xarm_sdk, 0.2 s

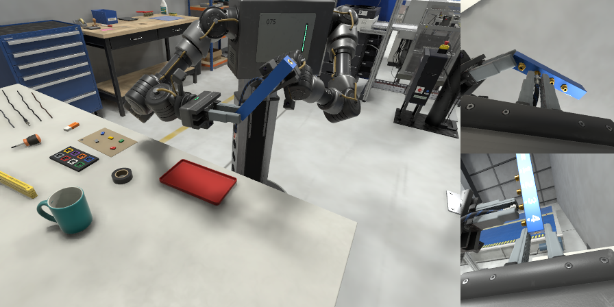R 585 -295 299, 64 76 9, 77 -64 -4, 24. L 578 -244 343, 77 -64 -4, 52 58 63, 12. Camera 1089 -442 560, -79 21 -57, 23 97 3
right.set_servo_cartesian([584.6, -295.1, 299.3, -21.9, -84.4, -108.2])
right.set_gripper_position(189)
left.set_servo_cartesian([578.1, -244.5, 342.5, 93.3, 51.1, 52.5])
left.set_gripper_position(91)

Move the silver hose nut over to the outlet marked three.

right.set_servo_cartesian([584.2, -295.0, 300.1, -20.5, -84.1, -109.6])
right.set_gripper_position(1)
left.set_servo_cartesian([580.8, -246.4, 342.4, 94.1, 51.1, 52.7])
left.set_gripper_position(0)
